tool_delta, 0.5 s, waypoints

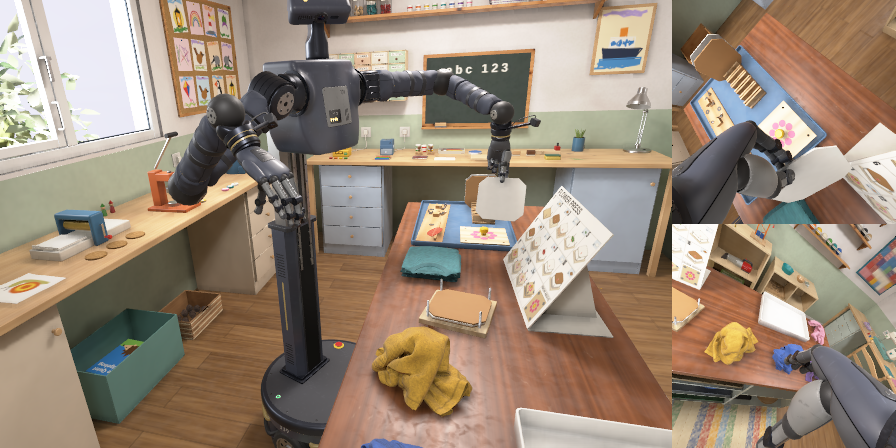R -126 258 799, 0 100 0, 79 0 -61, 96, tips 15 -12 123, 21 106 124, 4 106 125, -13 107 122, -28 104 102. L 550 367 1400, -18 86 -47, -34 -50 -80, 0, tips 15 -40 124, 23 -52 126, 7 -53 125, -10 -43 56, -22 -42 51. Base. Camera 629, -2 34 94, 100 5 0

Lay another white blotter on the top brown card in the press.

R501499499500500500500t500500500 L500499499500500500500t502483493i498509496m499508496r500500500l501501501 B499500409
